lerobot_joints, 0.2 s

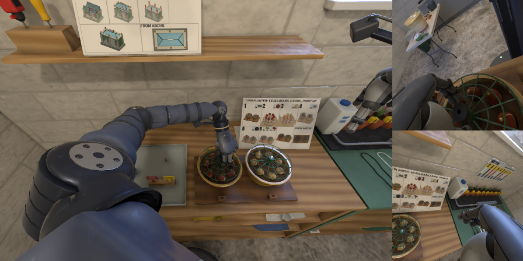R joints 98 20 -70 97 -116 102 -111, 553 -27 539, 0 0 -100, 100 0 0, 96, tips 15 -12 123, 21 106 124, 4 106 125, -13 107 122, -28 104 102. L joints 48 47 -60 81 101 -82 -92, 473 239 169, 0 0 -100, 43 90 0, 44, tips 15 -17 124, 24 -76 125, 6 -76 125, -10 -41 65, -21 -39 59. Torso joints 924. Base. Head 43 47. Camera 108 54 775, 49 46 -74, 68 -73 0
{"right_j1.pos": 98.0, "right_j2.pos": 20.2, "right_j3.pos": -69.6, "right_j4.pos": 97.2, "right_j5.pos": -116.2, "right_j6.pos": 101.8, "right_j7.pos": -110.7, "right_grip.pos": 100, "right_thumb_x.pos": 15.0, "right_thumb_y.pos": -12.0, "right_thumb_z.pos": 123.1, "right_index_x.pos": 21.1, "right_index_y.pos": 105.6, "right_index_z.pos": 124.2, "right_middle_x.pos": 4.0, "right_middle_y.pos": 106.2, "right_middle_z.pos": 125.3, "right_ring_x.pos": -12.5, "right_ring_y.pos": 106.7, "right_ring_z.pos": 121.6, "right_little_x.pos": -28.1, "right_little_y.pos": 104.4, "right_little_z.pos": 102.2, "left_j1.pos": 47.9, "left_j2.pos": 47.5, "left_j3.pos": -60.3, "left_j4.pos": 81.4, "left_j5.pos": 100.8, "left_j6.pos": -82.1, "left_j7.pos": -92.1, "left_grip.pos": 46, "left_thumb_x.pos": 14.7, "left_thumb_y.pos": -16.9, "left_thumb_z.pos": 124.1, "left_index_x.pos": 23.6, "left_index_y.pos": -75.9, "left_index_z.pos": 125.3, "left_middle_x.pos": 6.3, "left_middle_y.pos": -76.3, "left_middle_z.pos": 125.2, "left_ring_x.pos": -10.0, "left_ring_y.pos": -40.6, "left_ring_z.pos": 65.4, "left_little_x.pos": -21.0, "left_little_y.pos": -38.6, "left_little_z.pos": 59.4, "t1.pos": 923.9, "forward.pos": 0.0, "left.pos": 0.0, "turn_left.pos": 0.0, "pan.pos": 43.1, "tilt.pos": 47.3}

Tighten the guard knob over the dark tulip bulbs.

{"right_j1.pos": 98.0, "right_j2.pos": 20.2, "right_j3.pos": -69.6, "right_j4.pos": 97.2, "right_j5.pos": -116.2, "right_j6.pos": 101.8, "right_j7.pos": -110.7, "right_grip.pos": 100, "right_thumb_x.pos": 14.9, "right_thumb_y.pos": -11.9, "right_thumb_z.pos": 123.1, "right_index_x.pos": 21.1, "right_index_y.pos": 105.6, "right_index_z.pos": 124.3, "right_middle_x.pos": 3.9, "right_middle_y.pos": 106.2, "right_middle_z.pos": 125.3, "right_ring_x.pos": -12.6, "right_ring_y.pos": 106.7, "right_ring_z.pos": 121.6, "right_little_x.pos": -28.2, "right_little_y.pos": 104.3, "right_little_z.pos": 102.2, "left_j1.pos": 47.9, "left_j2.pos": 47.4, "left_j3.pos": -60.3, "left_j4.pos": 81.4, "left_j5.pos": 100.8, "left_j6.pos": -82.1, "left_j7.pos": -92.1, "left_grip.pos": 36, "left_thumb_x.pos": 14.7, "left_thumb_y.pos": -21.7, "left_thumb_z.pos": 124.1, "left_index_x.pos": 23.6, "left_index_y.pos": -71.0, "left_index_z.pos": 125.3, "left_middle_x.pos": 6.3, "left_middle_y.pos": -71.5, "left_middle_z.pos": 125.2, "left_ring_x.pos": -10.0, "left_ring_y.pos": -40.5, "left_ring_z.pos": 65.4, "left_little_x.pos": -20.6, "left_little_y.pos": -38.6, "left_little_z.pos": 59.4, "t1.pos": 923.9, "forward.pos": -0.1, "left.pos": 0.0, "turn_left.pos": 0.0, "pan.pos": 43.1, "tilt.pos": 47.3}
